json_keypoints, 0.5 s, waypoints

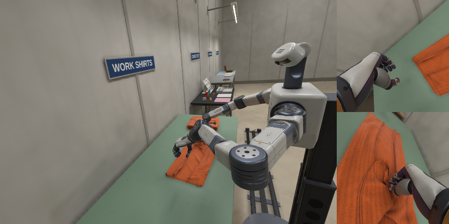R 622 -249 40, 2 4 -100, 32 95 4, 0, tips 15 42 124, 21 51 126, 3 50 126, -12 47 122, -28 49 109. L 528 298 273, 9 0 -100, -99 -5 -9, 30, tips 15 -24 124, 21 -69 125, 4 -69 126, -13 -70 121, -28 -72 109. Base. Camera 175 948 795, 51 -79 -33, -86 -51 -11
{"right": {"points": [620.1, -254.0, 159.8, 618.9, -258.9, 39.5, 625.3, -240.0, 40.3], "thumb": [15.4, 42.3, 124.0], "index": [21.5, 50.9, 125.8], "middle": [2.7, 49.6, 126.4], "ring": [-12.3, 47.1, 122.0], "little": [-28.0, 49.3, 108.8]}, "left": {"points": [517.5, 297.3, 392.5, 503.2, 296.6, 270.7, 553.2, 299.2, 275.2], "thumb": [15.1, -24.0, 124.4], "index": [20.5, -69.3, 125.0], "middle": [4.1, -69.3, 125.5], "ring": [-12.8, -70.0, 121.2], "little": [-27.7, -72.1, 109.2]}, "base": [0.0, 0.0, 0.000]}

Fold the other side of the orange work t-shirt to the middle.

{"right": {"points": [634.7, -246.0, 182.6, 630.9, -254.3, 62.5, 638.6, -235.8, 62.6], "thumb": [19.4, 73.3, 107.4], "index": [19.1, 31.1, 116.7], "middle": [5.2, 38.0, 119.6], "ring": [-12.3, 47.2, 121.7], "little": [-27.9, 49.7, 108.7]}, "left": {"points": [517.5, 297.4, 392.5, 503.3, 296.7, 270.7, 553.1, 299.2, 275.2], "thumb": [15.1, -24.1, 124.4], "index": [20.5, -69.4, 125.0], "middle": [4.1, -69.1, 125.5], "ring": [-12.9, -70.1, 121.2]}, "base": [0.0, -0.1, 0.000]}
